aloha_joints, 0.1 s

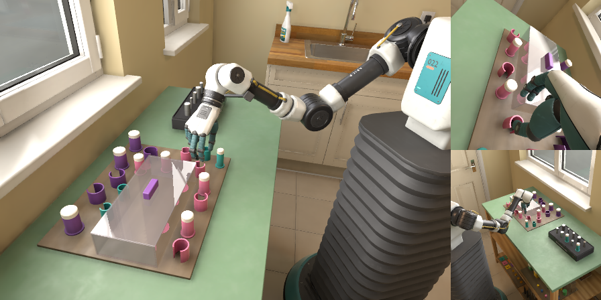R joints 45 2 77 28 -93 -38, 618 -172 112, 0 0 -100, 70 72 0, 44, tips 15 17 124, 24 76 126, 6 76 125, -10 41 66, -21 39 60. Torso joints 378. Base. Camera 785 559 616, -25 -80 -55, -96 27 5
[0.784, 0.042, 1.347, 0.486, -1.624, -0.672, 0.46, 0.015, 0.017, 0.124, 0.024, 0.076, 0.126, 0.006, 0.076, 0.125, -0.010, 0.041, 0.066, -0.021, 0.039, 0.060, 0.378, 0.000, 0.000, 0.000]

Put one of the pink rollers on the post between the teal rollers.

[0.825, -0.044, 1.245, 0.436, -1.586, -0.732, 0.46, 0.015, 0.017, 0.124, 0.024, 0.076, 0.126, 0.006, 0.077, 0.125, -0.010, 0.041, 0.066, -0.021, 0.039, 0.059, 0.378, 0.000, 0.000, 0.000]
